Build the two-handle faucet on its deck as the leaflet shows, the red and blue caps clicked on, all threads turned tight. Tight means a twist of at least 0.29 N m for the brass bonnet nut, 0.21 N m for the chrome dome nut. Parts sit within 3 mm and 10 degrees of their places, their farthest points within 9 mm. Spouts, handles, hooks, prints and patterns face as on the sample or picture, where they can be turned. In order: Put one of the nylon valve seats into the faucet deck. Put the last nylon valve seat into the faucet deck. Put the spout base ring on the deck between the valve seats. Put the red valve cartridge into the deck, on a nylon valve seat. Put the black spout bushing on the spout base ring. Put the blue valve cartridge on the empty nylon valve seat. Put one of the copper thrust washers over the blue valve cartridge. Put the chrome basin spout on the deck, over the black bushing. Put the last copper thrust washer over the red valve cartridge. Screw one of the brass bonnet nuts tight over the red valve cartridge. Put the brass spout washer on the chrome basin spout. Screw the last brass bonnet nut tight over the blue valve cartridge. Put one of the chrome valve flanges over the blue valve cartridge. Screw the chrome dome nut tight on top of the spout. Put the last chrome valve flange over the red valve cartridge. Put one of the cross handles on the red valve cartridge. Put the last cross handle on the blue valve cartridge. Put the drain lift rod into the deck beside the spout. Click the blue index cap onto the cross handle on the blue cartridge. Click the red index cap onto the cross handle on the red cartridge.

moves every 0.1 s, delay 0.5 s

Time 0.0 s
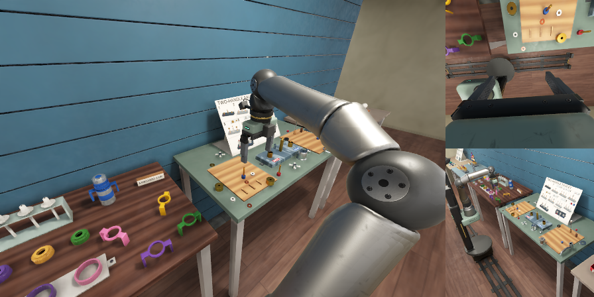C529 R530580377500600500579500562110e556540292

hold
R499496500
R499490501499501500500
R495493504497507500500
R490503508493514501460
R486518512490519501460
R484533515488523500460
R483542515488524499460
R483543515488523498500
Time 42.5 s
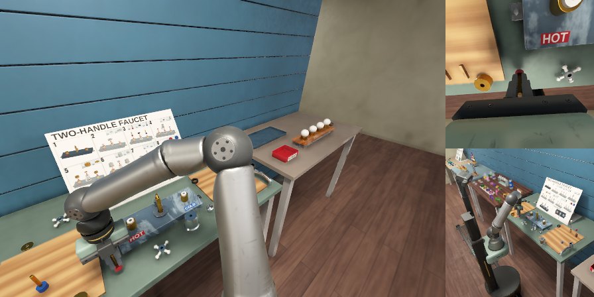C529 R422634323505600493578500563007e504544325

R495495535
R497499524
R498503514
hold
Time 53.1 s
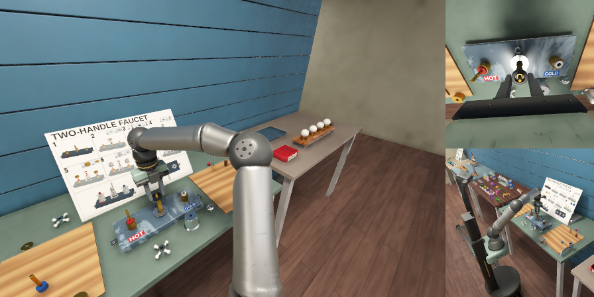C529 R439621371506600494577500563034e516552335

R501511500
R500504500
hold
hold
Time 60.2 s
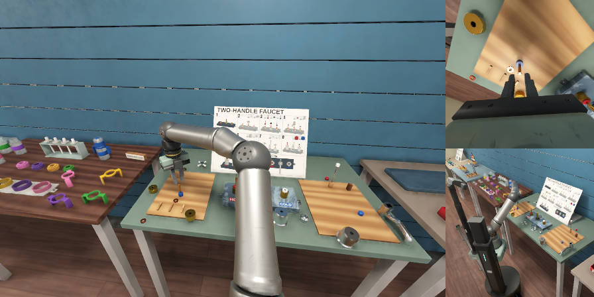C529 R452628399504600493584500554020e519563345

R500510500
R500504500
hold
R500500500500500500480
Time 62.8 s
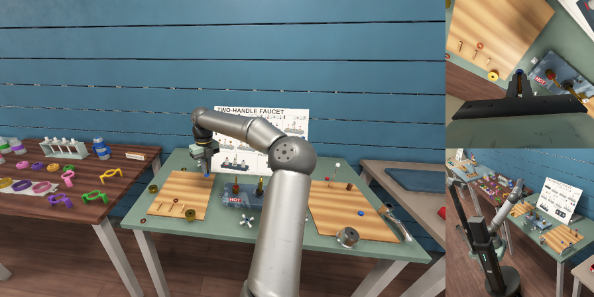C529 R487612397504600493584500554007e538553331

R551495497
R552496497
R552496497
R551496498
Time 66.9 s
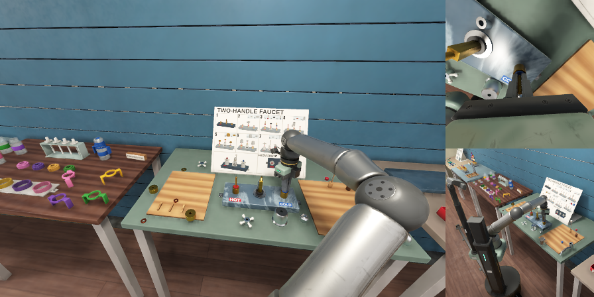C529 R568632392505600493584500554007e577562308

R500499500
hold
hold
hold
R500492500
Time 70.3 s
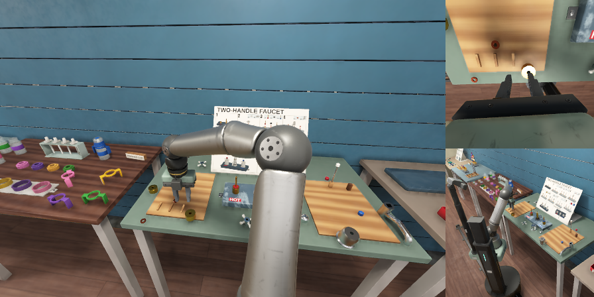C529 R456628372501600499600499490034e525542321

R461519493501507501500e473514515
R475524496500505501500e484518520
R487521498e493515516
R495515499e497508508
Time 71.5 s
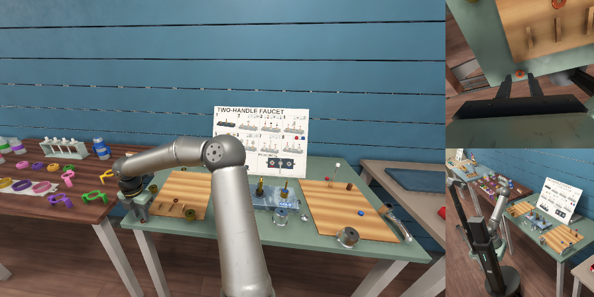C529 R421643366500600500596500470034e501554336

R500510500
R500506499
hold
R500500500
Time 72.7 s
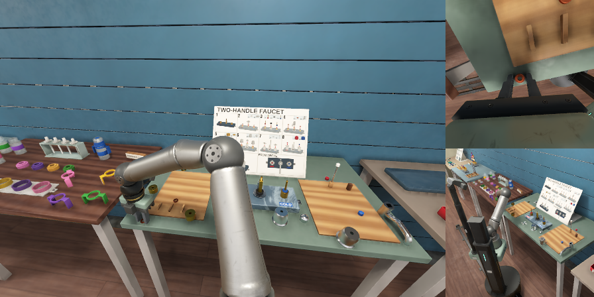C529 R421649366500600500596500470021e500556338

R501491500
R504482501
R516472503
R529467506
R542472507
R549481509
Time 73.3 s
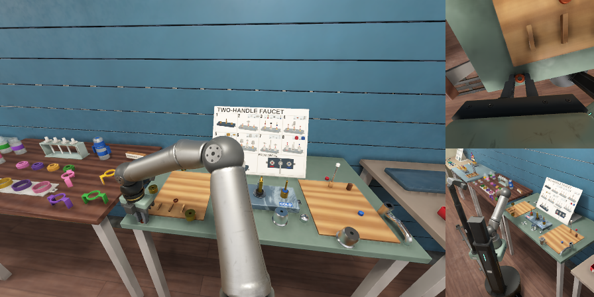C529 R421648366500600500596500470021e501555337

R553487510
R553489510
R553490509
R553491510
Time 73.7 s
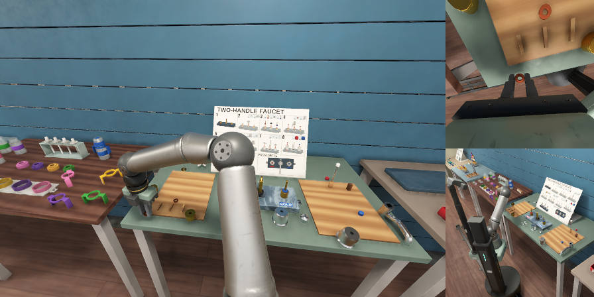C529 R430636368499600500596501470021e511548331

R553491510
R554490510
R553490509
R553491510
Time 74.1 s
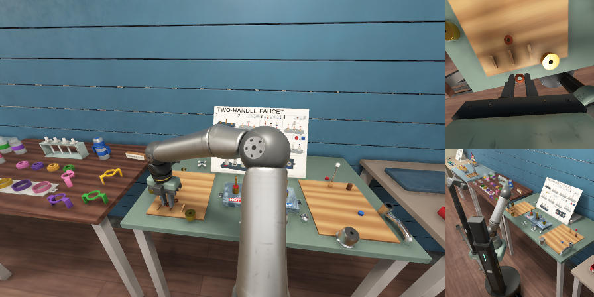C529 R454630372499600500596501470021e526542321

R553491510e518497482
R554490510
R553490510
R554491510
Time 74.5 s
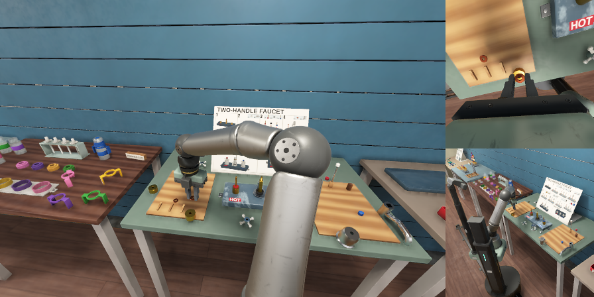C529 R474626376500600500596500470021e535540314

R553491510
R553490510
R554490510
R553490510
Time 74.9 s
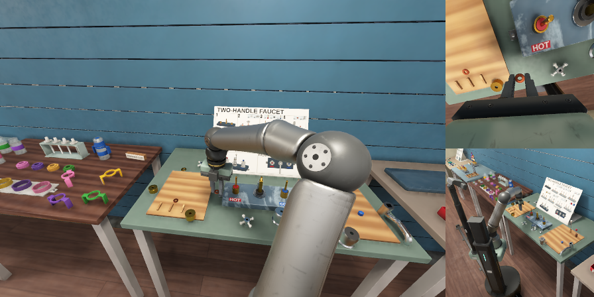C529 R501622380499600500596500470021e546539304

R553491510
R554491510499500499500
R553492510
R551494510
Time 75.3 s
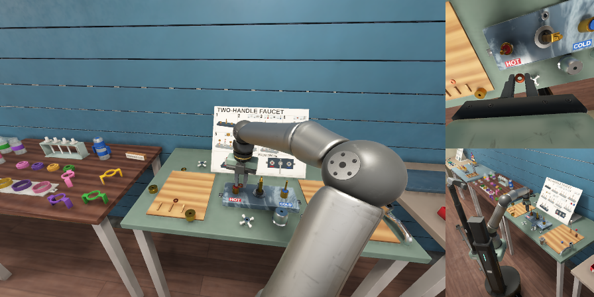C529 R521618384499600500596500470021e552541301

R547500508
R540507507
R524512504
R509512502
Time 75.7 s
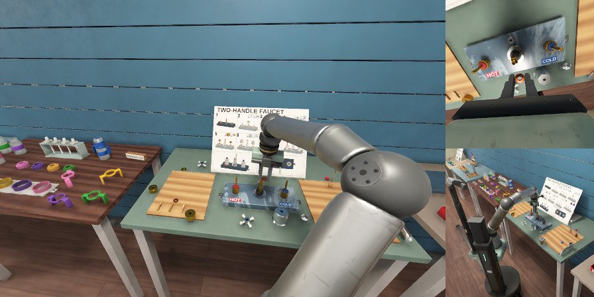C529 R548613389500600499596500470021e562546301

R502507501
hold
hold
hold
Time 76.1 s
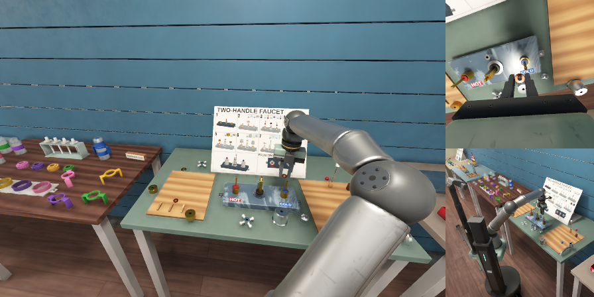C529 R567614392500600499595500470021e569552302

R500505500499500501507
R500511500499500502500
R500515500
R500517500
R500523500
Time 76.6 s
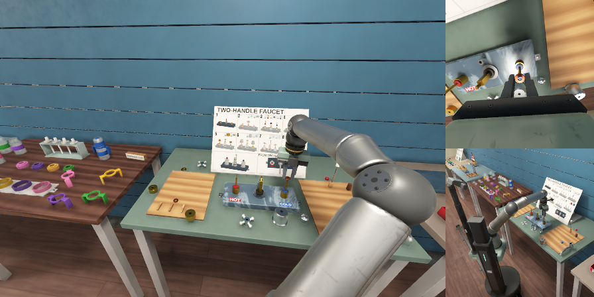C529 R568617392500600499596499470021e569552303

R499528500
R500523500
R500515500
R500506500
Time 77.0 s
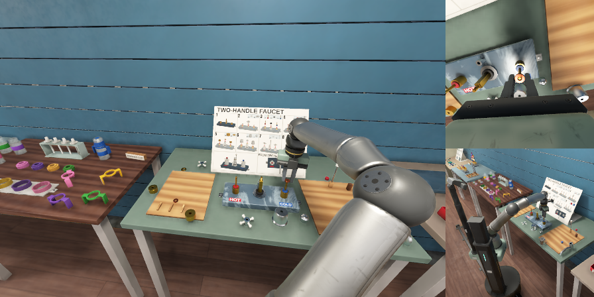C529 R568622392499600498596501470021e571554304

hold
hold
R500501500500500500510
hold
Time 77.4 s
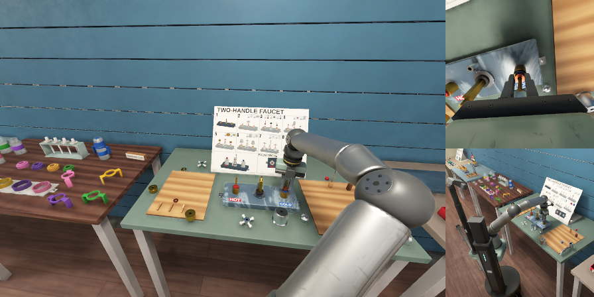C529 R568632392499600498596501470021e573557305

hold
hold
hold
hold
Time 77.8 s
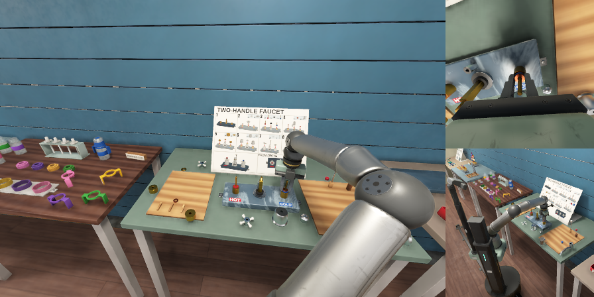C529 R568633392499600498596501470026e573557305

R500492500
R500482500
R500468500
R503458500
R514460497500499500500
R527469494501498500500
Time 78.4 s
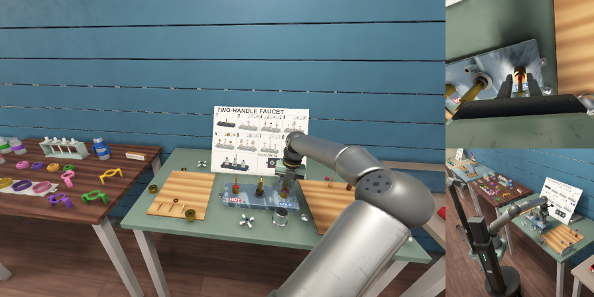C529 R568632392499600498596501470031e573557304

R540486491503498499500
R548500490504498499514
R551507489503498499500
R552507489503497499500
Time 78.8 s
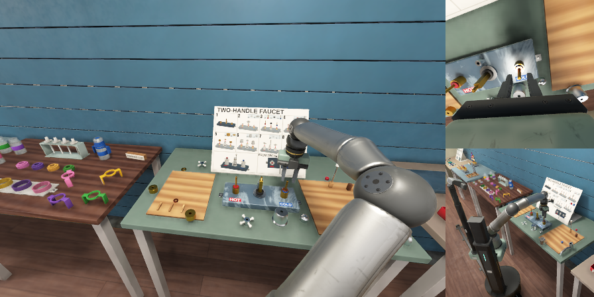C529 R569618392499600498596501471031e571554303

R551507489504497499500
R552507489504498498500
R551507490503498498500
R551507490503497499500
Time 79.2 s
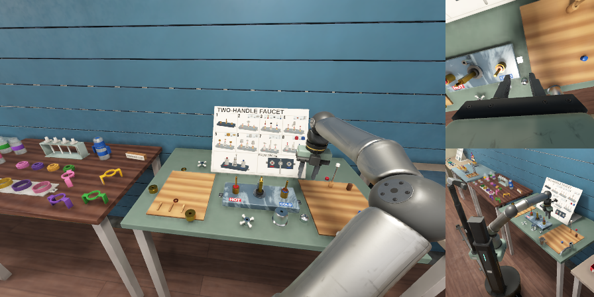C529 R590613388500600503597501474045e576555296

R551507489504497499500
R552507489504498498500
R551507489503498498500
R551507490503497498500
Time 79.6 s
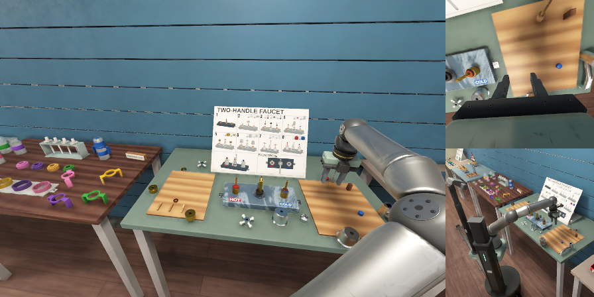C529 R610616383501600508597501477045e581560293

R551507489504497498500
R550508490503498498500
R544509491503498498500
R536511493
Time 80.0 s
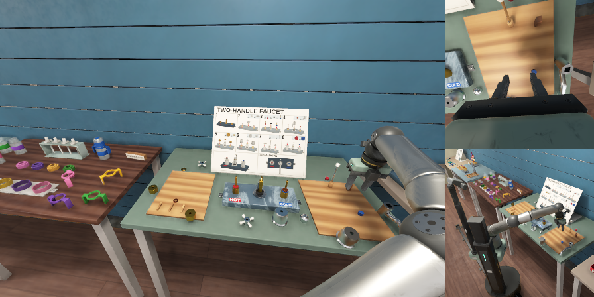C529 R636619378503599514598500482045e590570291

R523511495501499499500
R510510499501499499500
R504505499
hold
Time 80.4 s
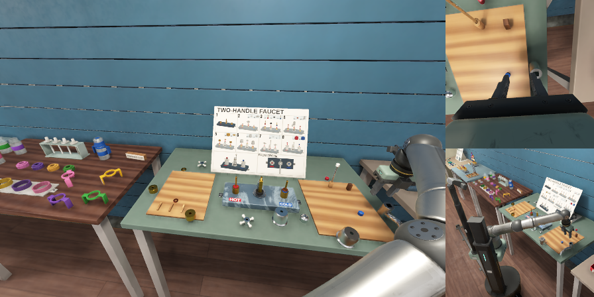C529 R657623373504598519599499486045e595580296

hold
hold
R501508500500501497500
R501517500500501494500
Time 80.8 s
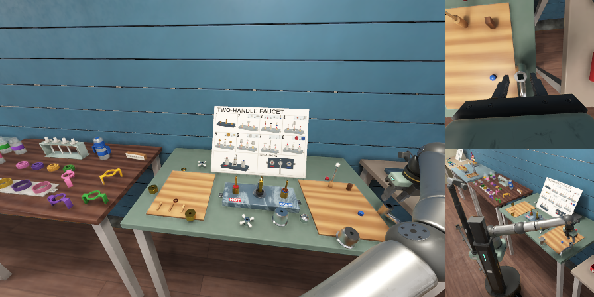C529 R663627372505598520599498487045e596585298

R501524499
R500526500501501499500
R500522500
R500513500
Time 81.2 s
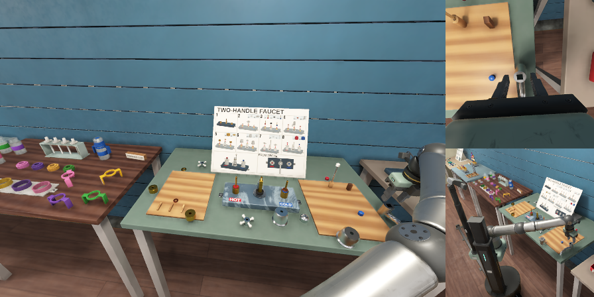C529 R664628372507598520599496487045e596585297

R500506500
hold
hold
R500500500500500500460
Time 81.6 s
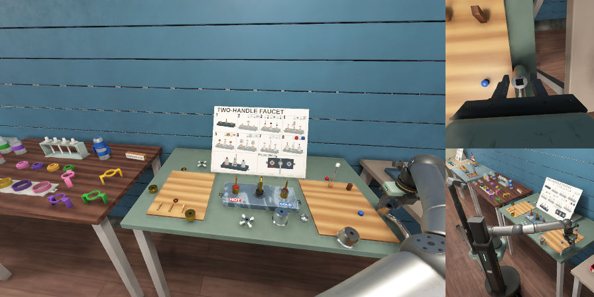C529 R664638372510597521599492485045e598585291

R500500500500500500460
R500500500500500500467
hold
hold
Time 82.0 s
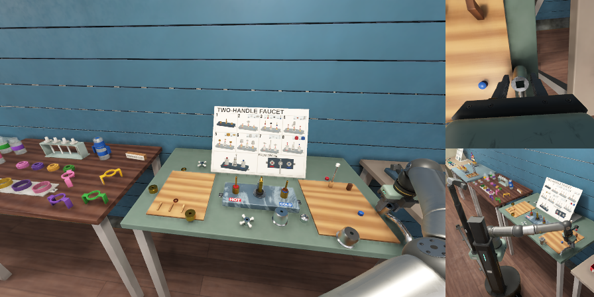C529 R664640372510597521599492485045e599586291

hold
R499491501
R496481501
R484469503499500500500e490479502
R472464505498500500500
R459467507497500501500
R452476508497501502500
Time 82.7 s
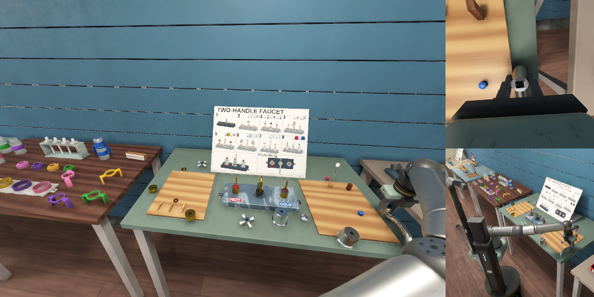C529 R664640372510597521599493485033e598586291

R448483510497501502500
R446486510497500502500
R446487510497500502500
R447487510496501502500
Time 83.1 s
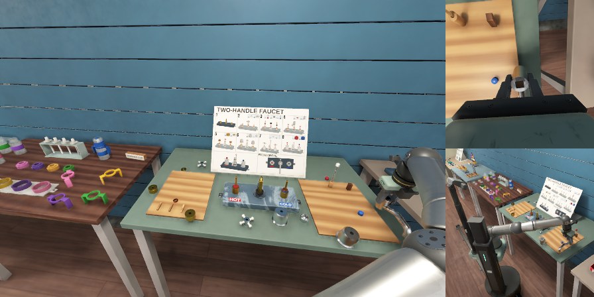C529 R655627374510598519599492485033e593575290

R446486510
R446486510497500502500
R447486510497500502500
R447487511496500502500
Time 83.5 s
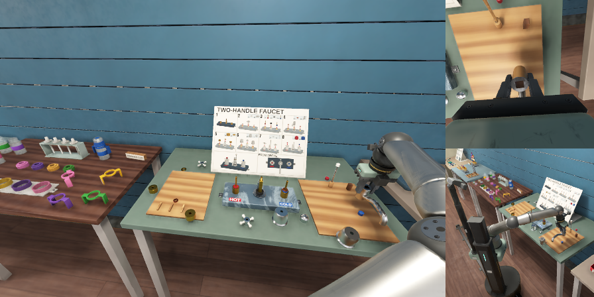C529 R635620377508598516599494485033e588567288

R446486509497501502500
R447486510497501502500
R447486510497500501500
R447487511497500501500
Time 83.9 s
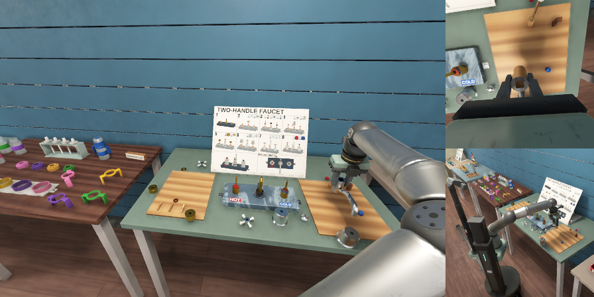C529 R609614382506599511599496484033e579556289

R447487510497501502500
R447487510497501502500
R447487510497500502500
R448489509497500502500
